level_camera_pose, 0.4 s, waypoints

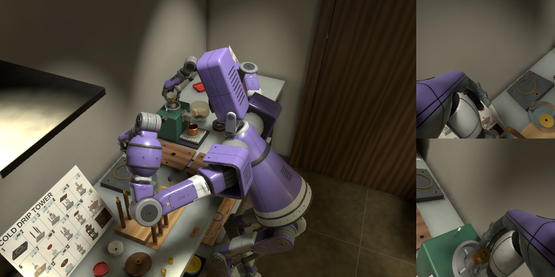R -182 1084 1648, 1 100 1, -100 1 -8, 28, tips 15 25 124, 24 68 125, 6 68 125, -10 40 64. L -274 928 1040, 0 100 0, 85 0 -53, 43, tips 15 -18 124, 24 -75 126, 6 -76 125, -10 -40 66. Base. Camera 1313, 0 64 77, 100 -1 0
R455771662501600501400501492028t500500500i500500500m500500500r500500500 L432732510500600500585500447043t500500500i500500500m500500500r500500500 B500500500

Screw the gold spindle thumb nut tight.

R455771662500600500439501421028r500500502 L432732510500600500585500447042t500499500i500501500
